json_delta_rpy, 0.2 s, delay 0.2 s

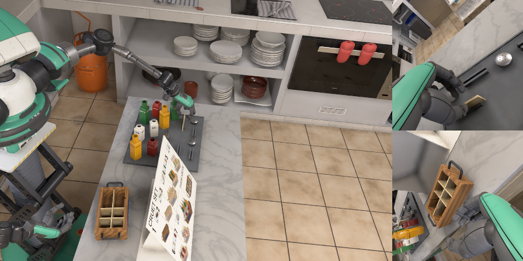R 323 -194 139, -2 100 -7, 68 -4 -74, 30, tips 15 24 125, 21 70 125, 4 69 125, -12 70 122, -28 72 109. L 500 536 80, -1 1 -100, -97 -24 1, 18, tips 15 -30 124, 24 -63 125, 6 -63 125, -10 -41 66, -21 -39 59. Base. Camera 917 -818 1232, -19 73 -66, 94 32 9

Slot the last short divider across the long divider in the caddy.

{"right": {"grip": 0.32}, "left": {"position": {"x": -0.3, "y": 0.3, "z": -17.3}, "rotation": {"roll": 0.0, "pitch": 0.0, "yaw": 0.5}}}
